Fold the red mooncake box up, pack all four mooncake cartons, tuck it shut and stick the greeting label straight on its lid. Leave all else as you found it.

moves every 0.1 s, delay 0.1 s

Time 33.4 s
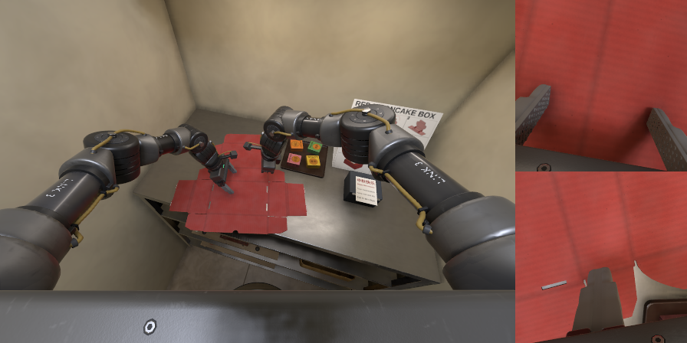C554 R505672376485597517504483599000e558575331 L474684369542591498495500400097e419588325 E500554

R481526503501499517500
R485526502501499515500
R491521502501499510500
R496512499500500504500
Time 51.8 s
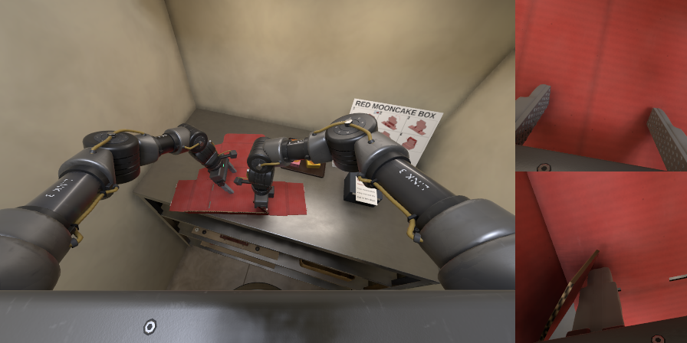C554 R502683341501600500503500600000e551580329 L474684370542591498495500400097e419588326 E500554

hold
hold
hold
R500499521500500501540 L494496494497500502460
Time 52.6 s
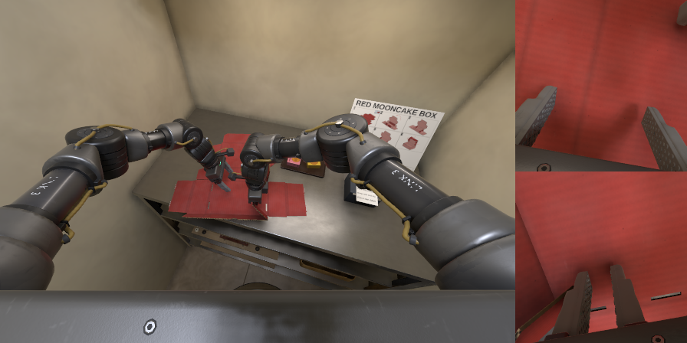C554 R498681347498600500503500600027e547579326 L470677366538592497496498400078e411582324 E500554

R493495527501500511540 L469459475501499511460e465468496
R493497525500500512540 L471469469501500511460
R492499521500500512500 L473483460501500510460
R493501515500500512500 L475494453500500509500
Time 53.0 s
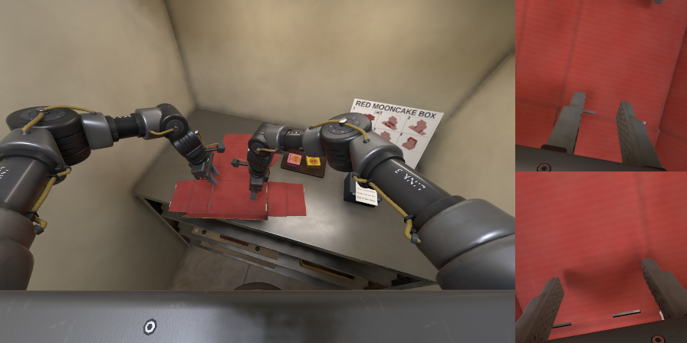C554 R494680358484599500503500600085e549579328 L458662358525597499497500400025e397570324 E500554

R493501512500500512500 L477498449500500508500
R493501511499500512500 L478500447500500508500
R493501510499500512500 L479502448500500508500
R495503508499500509500 L478508450499500508500
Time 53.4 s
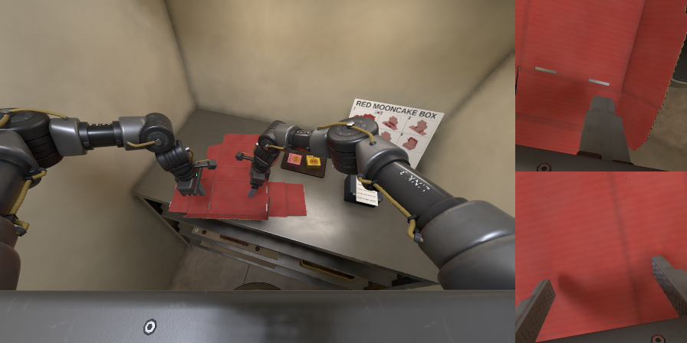C554 R492680364469595499503502600096e553582327 L449660339514599500497501400000e387569319 E500554

R496505507500500506500 L477516452499500508500e491508492
R495507505500500503500 L479523459499501508500
R496507503 L483528467500501507500
R498506502 L490533480
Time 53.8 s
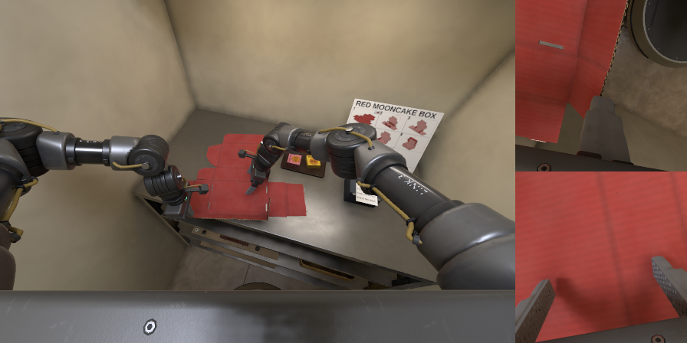C554 R490682366460592498503503600096e552585326 L441665321504600500497500400000e383572315 E500554

L496532491
R501503501 L499524498
R500502500 L500513500
L500507500
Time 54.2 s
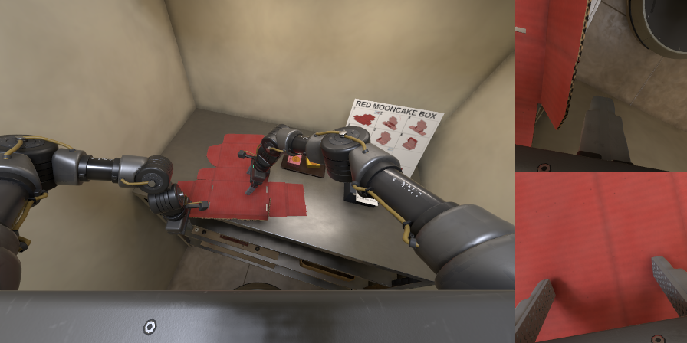C554 R490683367460592498503503600096e550586325 L438677316500600500496500400000e384580313 E500554

R500501499 L500505500
L500505500
R500502500 L501505500
R500502500 L501505500
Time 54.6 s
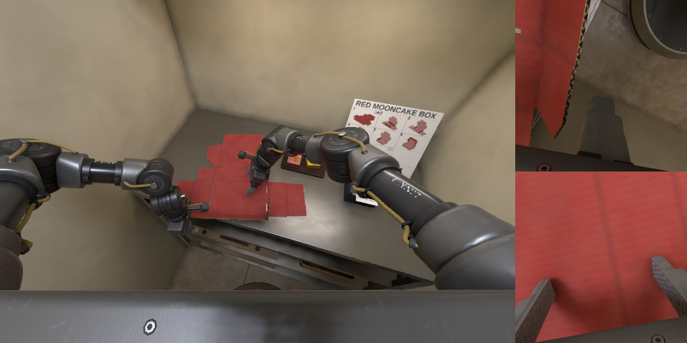C554 R489684367460592499503503600096e550587325 L438679316500600500496500400000e384581313 E500554

R500503500 L500505500
R500504499 L500505500
R500506498 L500505501
L500504501
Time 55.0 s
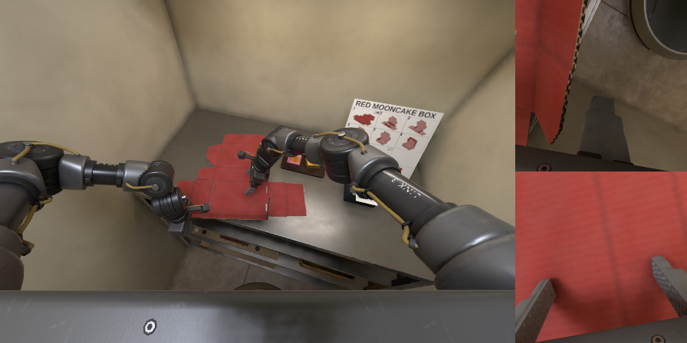C554 R489684367460592499503502600096e550587325 L438681316500600500496500400000e384583312 E500554

hold
hold
hold
R501509497 L499501518
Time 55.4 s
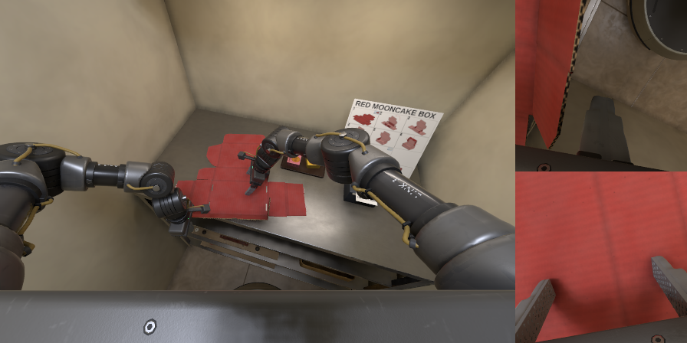C554 R489684367460592500503501600096e550587325 L438682316500600500496500400000e384583312 E500554

R502513495 L498502536
R502514495 L497502548e511491511
L497502548
R502515495 L504502546
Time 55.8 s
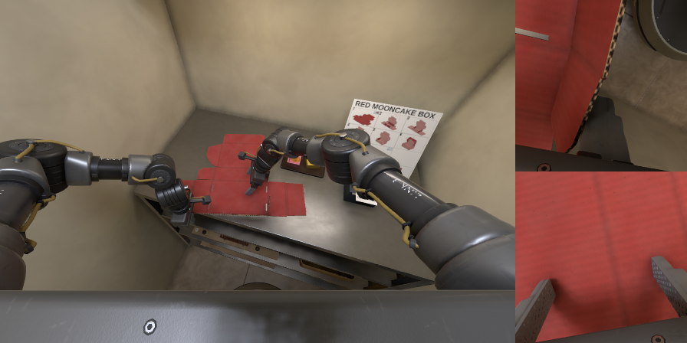C554 R489684368459591501503500600096e551588326 L438683327500600500496500400000e386582315 E500554

L515501543500499500500
L528500536
L537500525
L542501509
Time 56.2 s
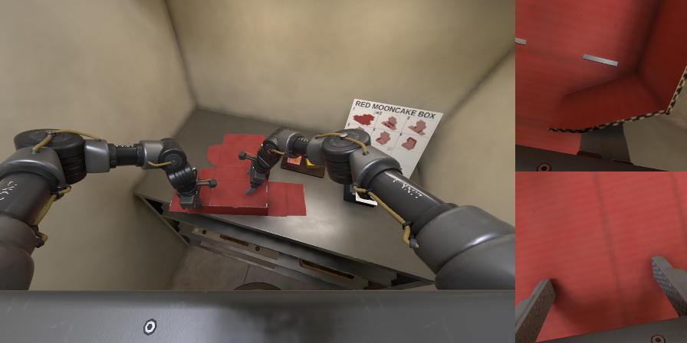C554 R489684368459591501503500600096e551588326 L442683342500600500497500400000e396581321 E500554

L542501495
L535501484e524505507
L526501480
L515501485
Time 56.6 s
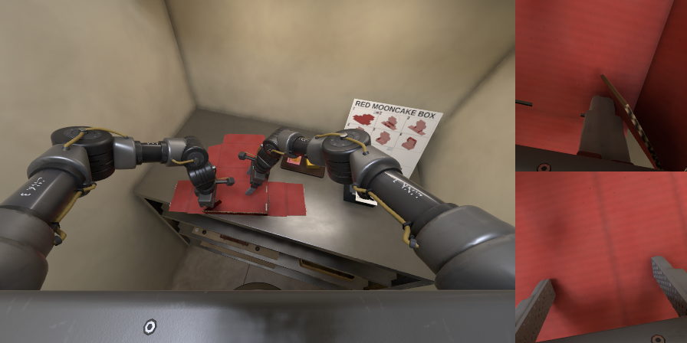C554 R489684368459591501503500600096e551588326 L457683341500600500497500400000e407583325 E500554

L504501495
L489501513
L475501526
L463500530499502500500
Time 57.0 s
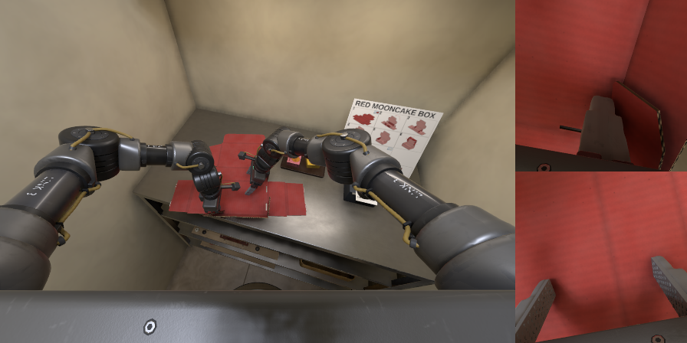C554 R489684368459591501503500600096e551588326 L460682338500600500497500400000e409583325 E500554

L457498527499504500500
L456494527500508500500
L459492532501511500500
L466494539502514500500
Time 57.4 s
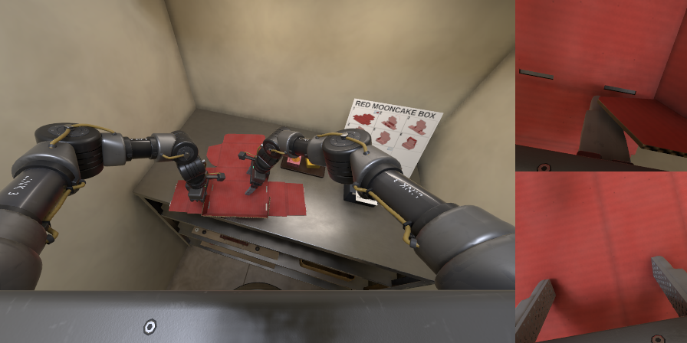C554 R489684368459591501503500600096e551588326 L445681348500600500492500400000e401580323 E500554

L471498545504516501500e502487505
L477501549505517501500
L479503549506517501500
L482505547505515501500
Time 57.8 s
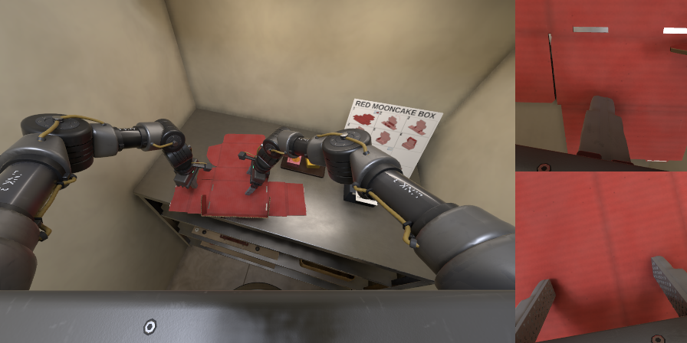C554 R489684368459591501503500600096e551588326 L433679364500600504472504404000e400575325 E500554

L485507541505512501500
L491506527
hold
L500503504
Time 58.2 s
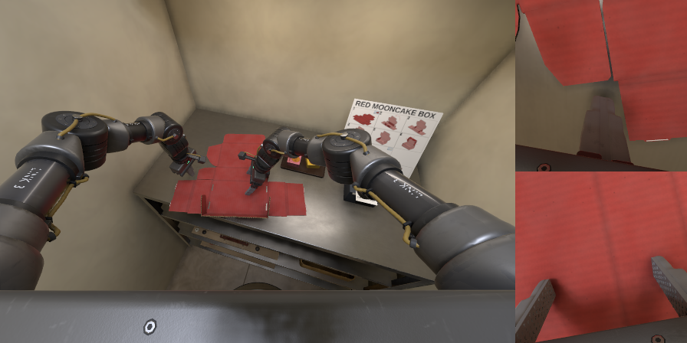C554 R489684368459591501503500600096e551588326 L428681378500600510457509410000e406576327 E500554

L500502502500500500500
hold
L499506503497500500500
L498514504494500500500
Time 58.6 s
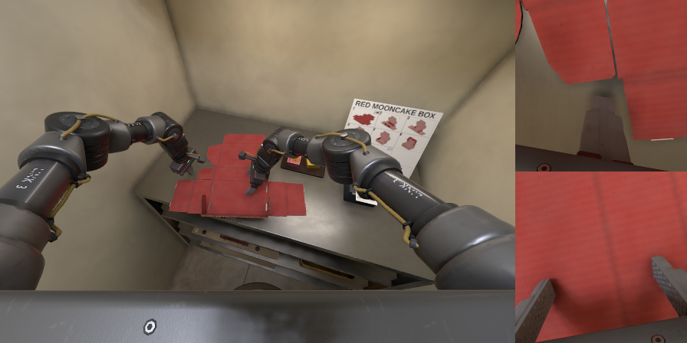C554 R489684368459591501503500600096e551588326 L427681379500599511457510410000e407576327 E500554

L500516504493500500500
L504512503
L506507502498500500500
R501515495 L507504501
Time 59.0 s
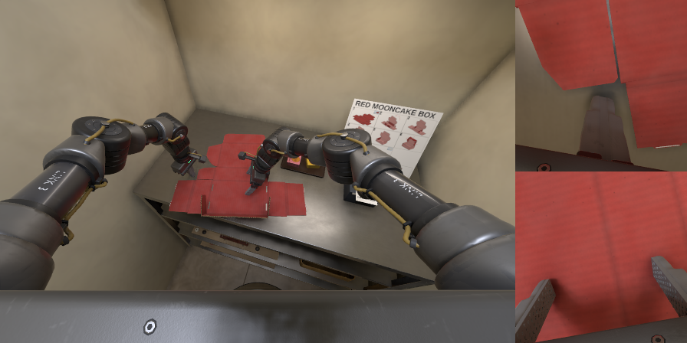C554 R489684368459591501503500600096e551588326 L427685380500600504457504410000e416581328 E500554

L506503502
R500515495497499499500 L507503502
L506503502
hold
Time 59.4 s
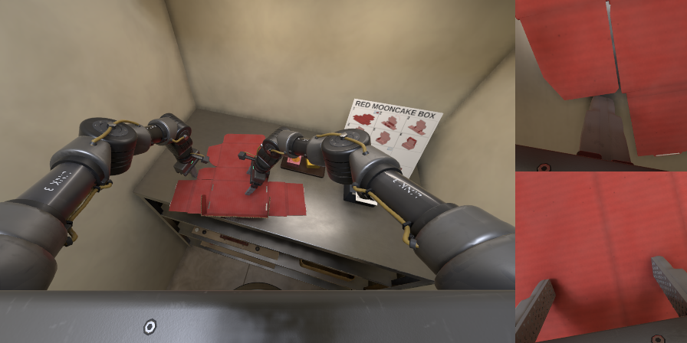C554 R489684368459591501503500600096e551588326 L429686380500600504457503410000e418581328 E500554

hold
R499515495 L506503502
L508503502
L508502502501501499500
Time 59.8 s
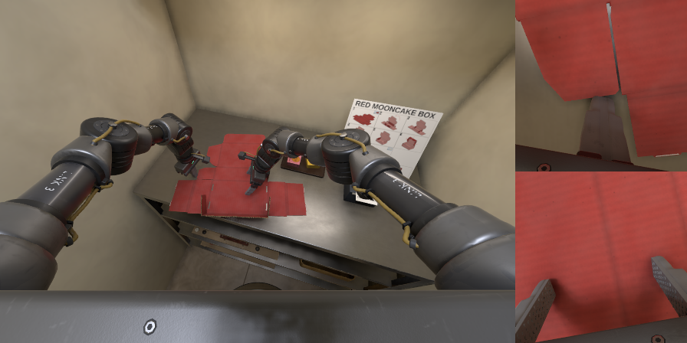C554 R489684368459591501503500600096e551588326 L430686380499600504457503410000e418581328 E500554

L507502502504501499500
L507501502508501498500
L507500502511501497500
L507499502513501497500
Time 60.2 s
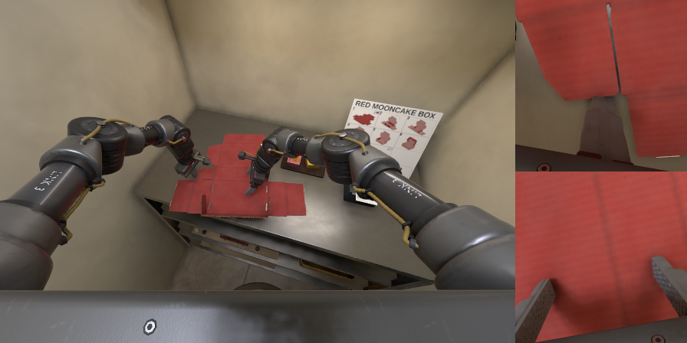C554 R489684368460591501503500600096e550588326 L430685380498599511457509410000e413580328 E500554

L507498502514501497500
L508498502514501498500
L508498502512500497500
L508498502508494495500
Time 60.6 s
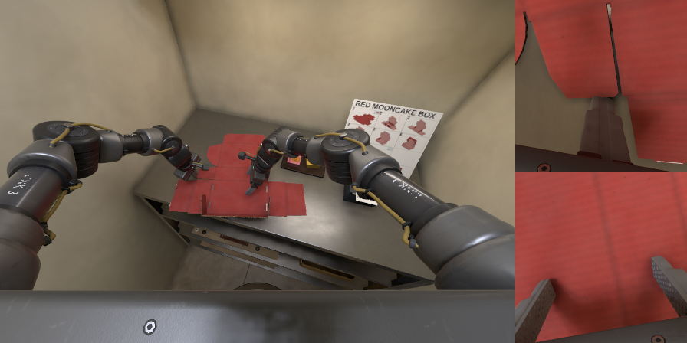C554 R489684368460592501503500600096e551588326 L430684380498596529457526414000e401579324 E500554

L508498501503487492500e490500495
L508498500500482491500
L508498500499481491500
R500515495 L508498500499481491500
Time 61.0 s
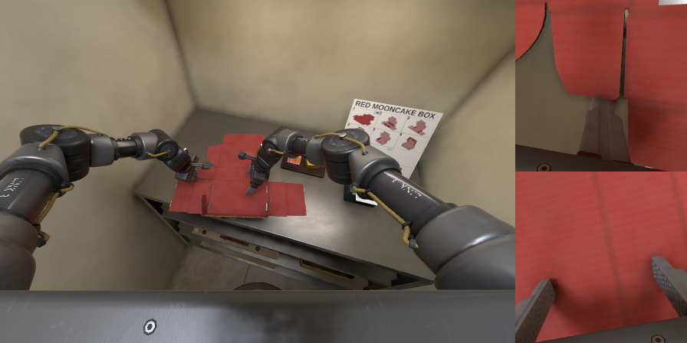C554 R490684368460592501503500600096e551588326 L430683379499594534472533410000e396580322 E500554

L509496501499482491500
L514491502499485492500
L519485504497488494500
R501515495 L524481504495494496500
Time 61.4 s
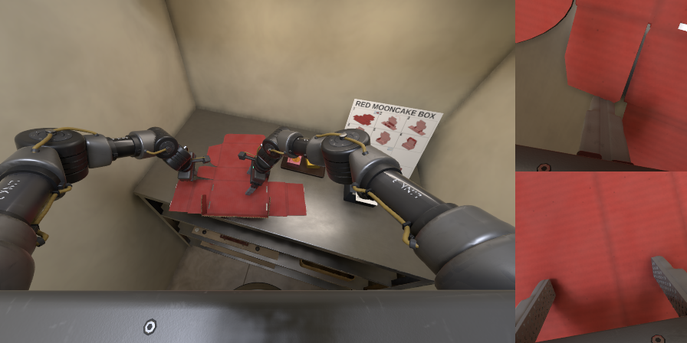C554 R490684368460591501503500600096e551588326 L432680379499594534500534406000e395581321 E500554

L529481504493500497500
L532483503491504499500
R502515495 L533487503490505500500
R502515495497500499500 L534491503491505498500
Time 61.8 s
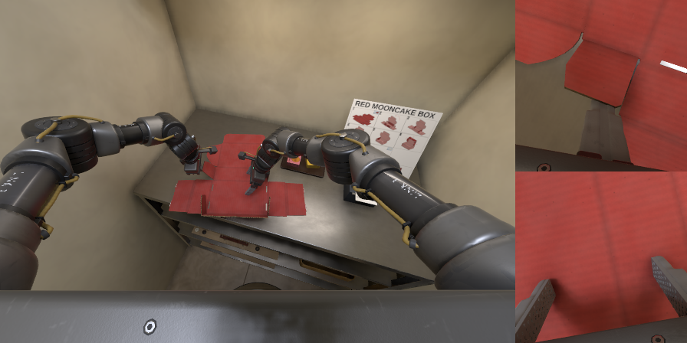C554 R489684368459591501503500600096e550588326 L441672379501597525501525403000e400576324 E500554

L534497502493504494500
L534504501496503489500
L533512501498502484500e501511497
L529519501499502482500
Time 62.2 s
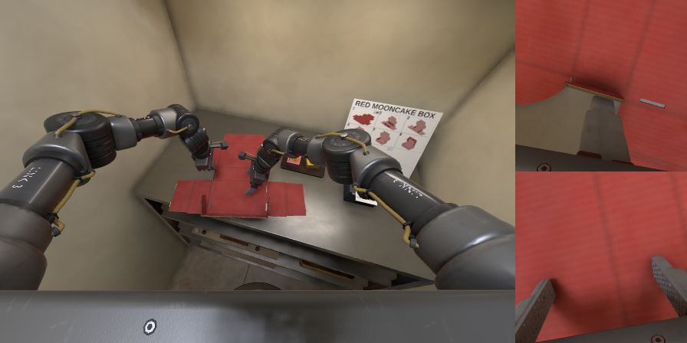C554 R489684368459591501503500600096e551588326 L454671379511598517498518402000e409576327 E500554

L524524501499502483500
L519526502500502484500
R502513496 L514526502500501485500
R501505499 L508518502
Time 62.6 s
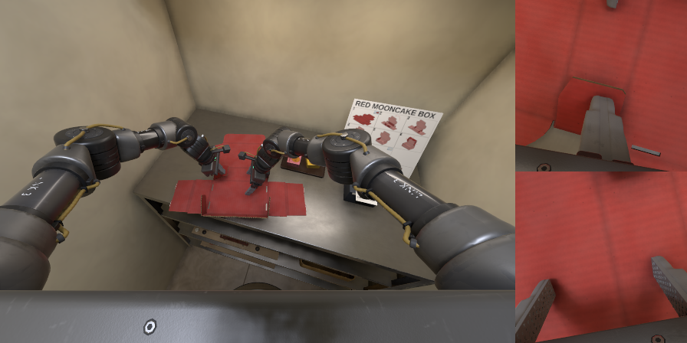C554 R489684368459591501503500600096e551588326 L463679378532593516499517401000e408583325 E500554

R497497499 L503509502500500496500
R485494488
R471494473e495495501
R465498462500499500500
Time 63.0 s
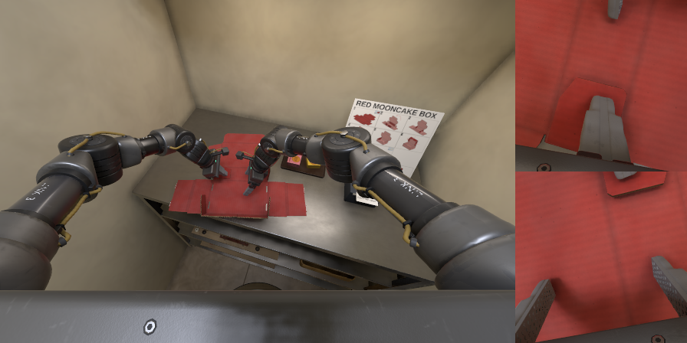C554 R486683364460592499503502600096e551586325 L465682378538591516500517401000e408587321 E500554

R468502463
R479505476 L499501499
R491506490
R499506499
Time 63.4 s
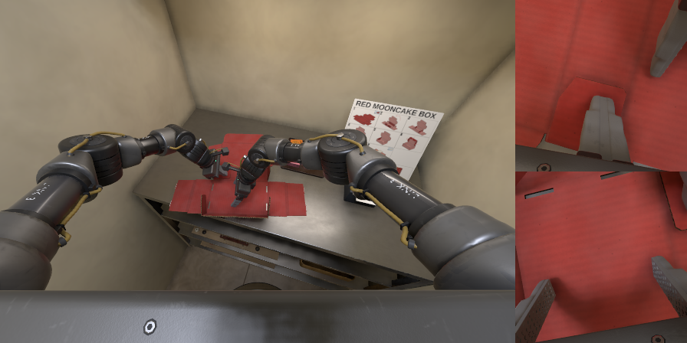C554 R476683353460592499503502600096e549587325 L465682378538591516500517402000e408587322 E500554

R501506499
hold
hold
hold
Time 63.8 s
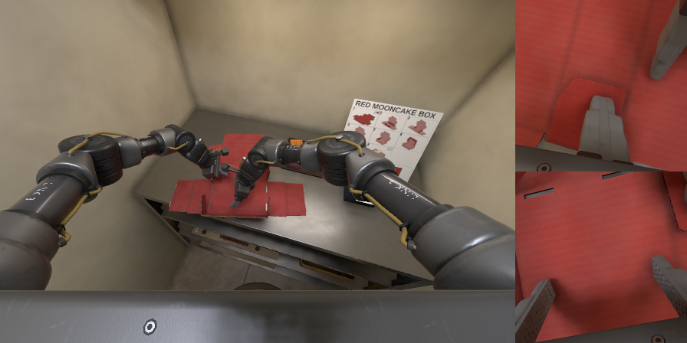C554 R475684353460591501503500600096e548588325 L464682378538591516500517402000e408587322 E500554

hold
hold
L500502501
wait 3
R501506499 L493500502500500505540
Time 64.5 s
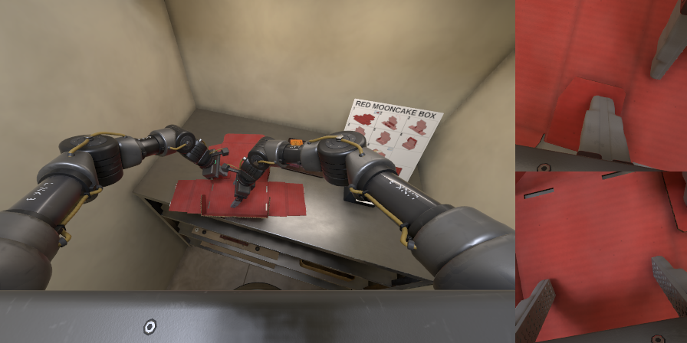C554 R475684353459591501503500600096e548588325 L464682378538591516500517402000e408588322 E500554

R501508498 L486499502501499510540
R501509498 L480498503501498514540
R501510498 L480498502501498514540
R501511497 L480497503501499514540
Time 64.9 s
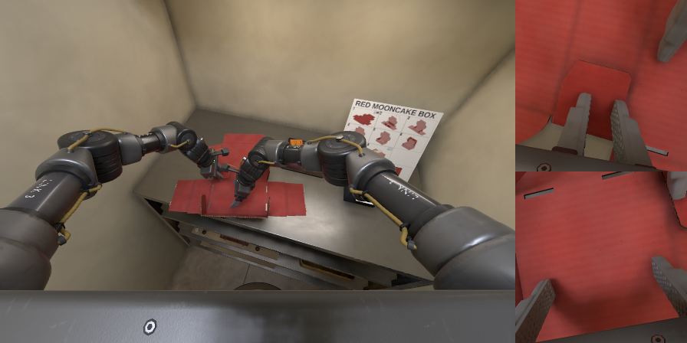C554 R475684354459591501503500600096e548589325 L459681379525595518499518402029e409585324 E500554

R501512497 L480498502501499515540
R501513497 L480497504502499515540
R501514496 L482498503502499514540
L487500503501499509529
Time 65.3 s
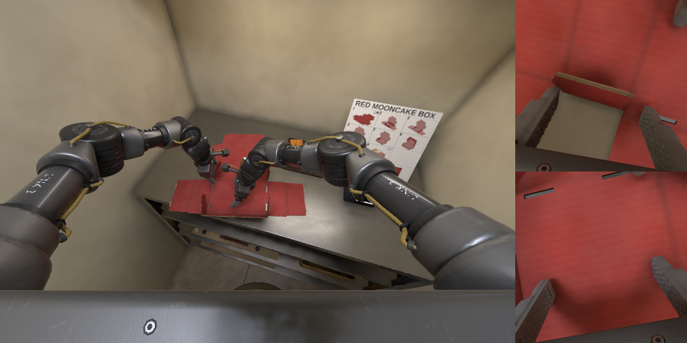C554 R475684354459591501503500600096e548589325 L451680379507598520497521402087e411582326 E500554

hold
L498501502
L500500500
L500497494499500500500
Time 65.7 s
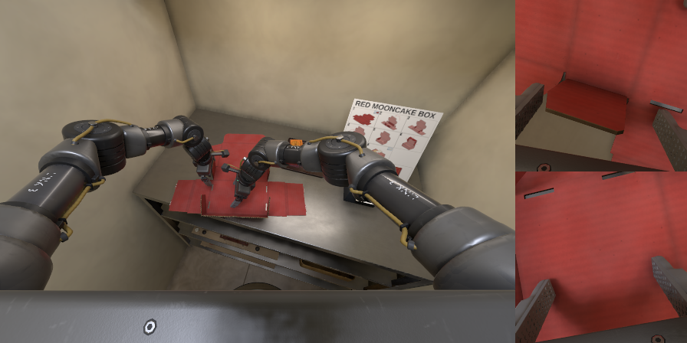C554 R475684354459591501503500600096e548589325 L449680379501598521497521402109e412581327 E500554

L499493488497500500500
R501515496 L499486485494500500500
L498481483491500500500
L499480480488500500500
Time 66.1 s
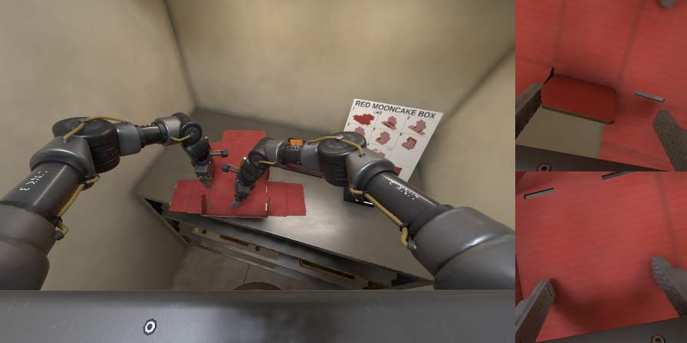C554 R475684354459591501503500600096e548589325 L449675375501599517497517401110e410579327 E500554

L499481477485500501500e505483506
L498484473483501501500
L498487472483501501500
L498494471487501500500
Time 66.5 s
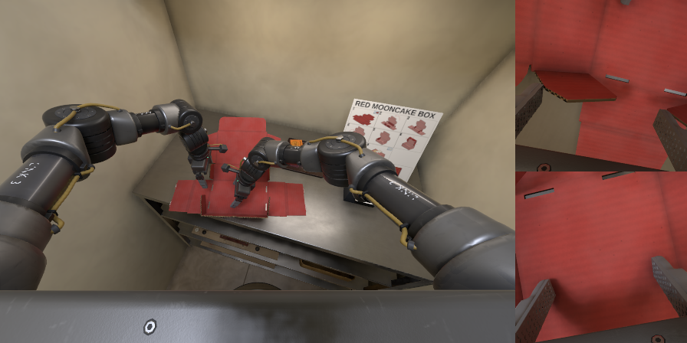C554 R475684354459591501502500600096e548589325 L449667367500600501497501400110e410573328 E500554

L498500473492500500500e493495499
L497504475495500500500e491494499
L497506477
L498508480499500500500
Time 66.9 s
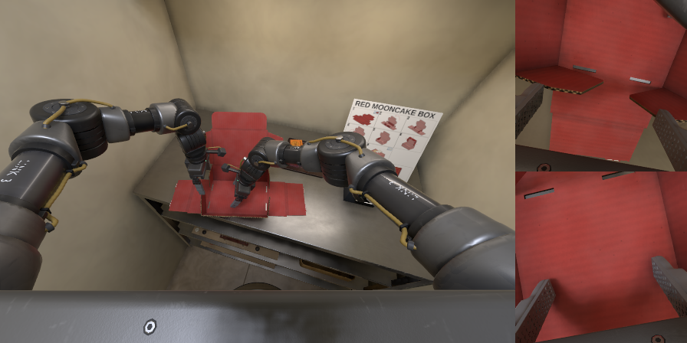C554 R475684354459591501503500600096e548589325 L449665358500600494497494400109e407570329 E500554

L499509483503500500500
L498510489503500500500
L499514493502500500500
hold
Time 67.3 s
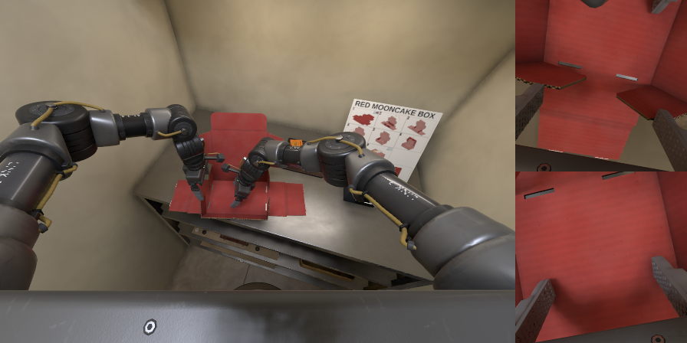C554 R475684354459591501503500600096e548589325 L449664353500600497497497400108e402570327 E500554

L499516498
hold
hold
L498519499502500500460
L498522499503500500460
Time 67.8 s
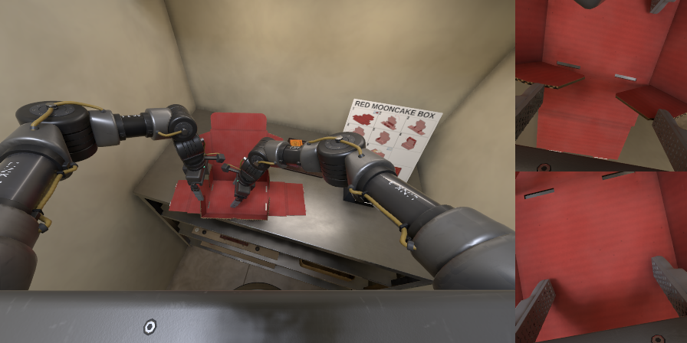C554 R475684354459591501503500600096e548589325 L449664353500600497497497400108e402570327 E500554

L498524500503500500460
L498525500503500500460
L501524500502500500460
L504522499502501500467
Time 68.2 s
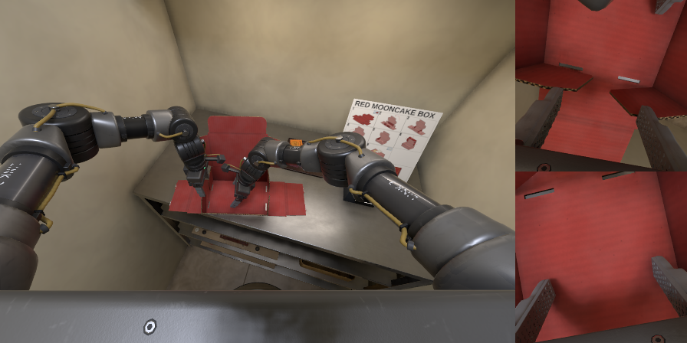C554 R475684354459591501502500600096e548589325 L449666354500600498497498400066e402571327 E500554

L507518499
L510513498
L507512498
hold
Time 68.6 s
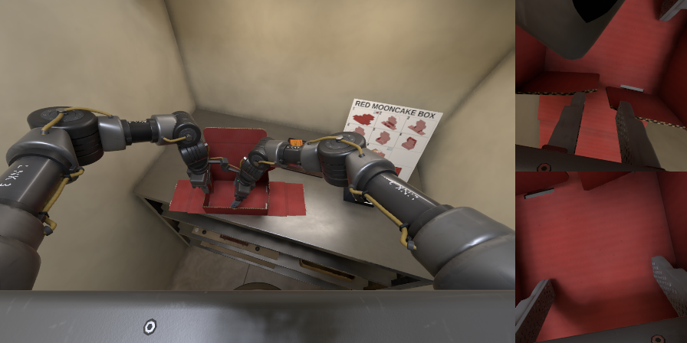C554 R475684354459591501502500600096e548589325 L451669354500600501496501400032e404573327 E500554

L499511497
hold
hold
L498511497498500500495
